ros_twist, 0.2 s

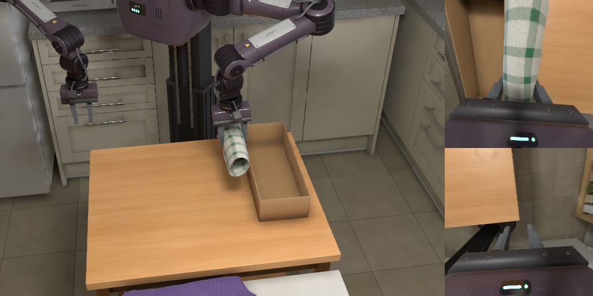R 370 -113 152, 0 0 -100, 58 -81 0, 36. L 254 368 164, -4 6 -100, 58 -81 -7, 57. Base. Camera 1571 1046 1265, -70 -38 -61, -48 88 0

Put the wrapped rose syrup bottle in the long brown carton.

right_twist: {linear: {x: 0.002, y: -0.001, z: -0.001}, angular: {x: 0.00, y: 0.00, z: 0.00}}
right_gripper: {position: 0.036}
left_twist: {linear: {x: -0.001, y: 0.001, z: 0.007}, angular: {x: 0.00, y: 0.00, z: 0.00}}
left_gripper: {position: 0.047}
cmd_vel: {linear: {x: 0.000, y: 0.000}, angular: {z: 0.00}}
